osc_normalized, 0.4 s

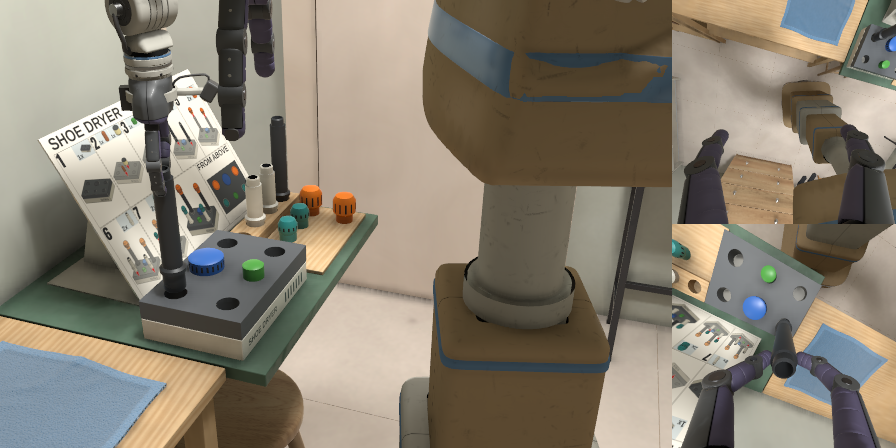R 465 -166 251, 0 0 -100, -13 99 0, 23, tips 0 -20 145, 0 20 146. L 266 223 502, 0 0 -100, 0 -100 0, 126, tips 0 75 146, 0 -74 147. Base. Camera 169 769 666, 5 -89 -45, -100 -6 -1

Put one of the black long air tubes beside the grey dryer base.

[0.002, 0.002, -0.053, 0.000, 0.000, 0.000, 0.86, 0.000, 0.000, 0.000, 0.000, 0.000, 0.000, 0.000, 0.000, 0.000, 0.000, 0.000, 0.000, -1.00, 0.000, 0.000, 0.000, 0.000, 0.000, 0.000, 0.000, 0.000, 0.000]
